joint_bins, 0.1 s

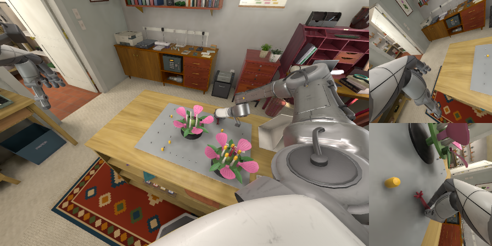R joints 63 76 -107 74 -152 -11 -154, 628 -551 29, 42 -32 -85, 61 79 0, 0, tips 17 38 134, 17 62 136, 7 47 73, -11 43 65. L joints 79 65 -45 129 73 -99 76, 587 191 483, 0 0 -100, -100 0 0, 104, tips 9 10 133, 25 -112 135, 6 -113 135, -11 -113 131. Torso joints 836. Base. Head -25 47. Camera 128 -35 695, 62 -29 -73, -42 -91 0

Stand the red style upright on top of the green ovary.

129 129 128 128 128 127 129 0 128 128 128 128 128 128 128 128 128 128 128 127 128 128 128 128 128 128 128 255 128 128 128 128 128 128 128 128 128 128 128 128 128 128 128 128 128 128
